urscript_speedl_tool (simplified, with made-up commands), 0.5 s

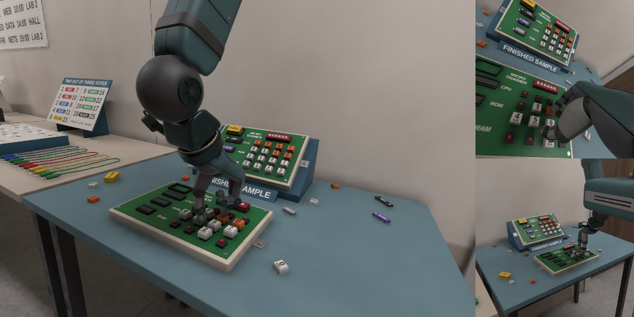R -30 218 379, -16 99 5, 79 9 61, 20, tips 15 21 124, 16 69 124, 6 44 74. Base. Camera 272, 2 29 96, 100 -5 0

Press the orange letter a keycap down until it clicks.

speedl(in_tool([-0.001, -0.001, 0.007, 0.00, 0.00, 0.01]), a=5)
rq_move(192)
set_thumb([0.000, 0.000, 0.000])
set_index([-0.003, 0.009, 0.003])
set_middle([0.000, 0.000, 0.000])
set_base([0.000, 0.000, 0.000])
